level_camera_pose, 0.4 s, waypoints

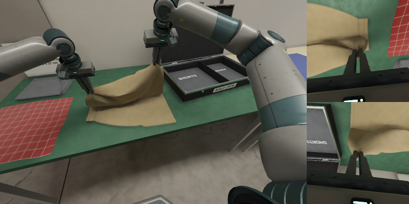R 13 261 580, -11 90 42, -97 0 -25, 9. L -328 374 481, -6 97 25, -97 0 -25, 10. Base. Head -14 43. Camera 524, 0 69 73, 100 0 0
R503565395489590542403500475009 L418594370494597525403500475010 B500500500 E500500

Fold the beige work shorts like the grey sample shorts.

R502565401489590542403500475005 L416593376493597525403500475005 B481500500
